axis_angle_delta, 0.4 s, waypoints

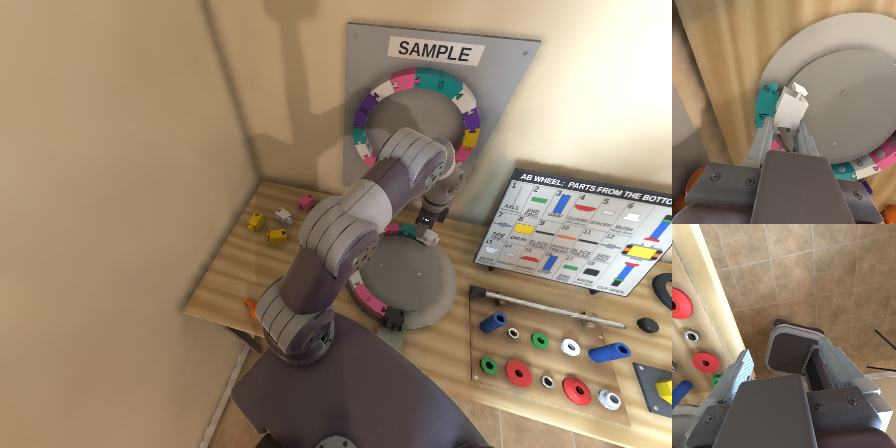R 198 -383 835, 0 0 -100, -90 -43 0, 94. L 529 143 819, 0 0 -100, -98 -18 0, 32. Base. Head 40 54. Camera -2 46 1496, 45 38 -81, 64 -77 0

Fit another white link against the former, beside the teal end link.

right position: 0.0 0.0 0.0
left position: 3.1 -3.5 -1.5; rotation: 0.00 -0.03 -1.00 17.8; gripper: 0.0
head: -0.2 0.0
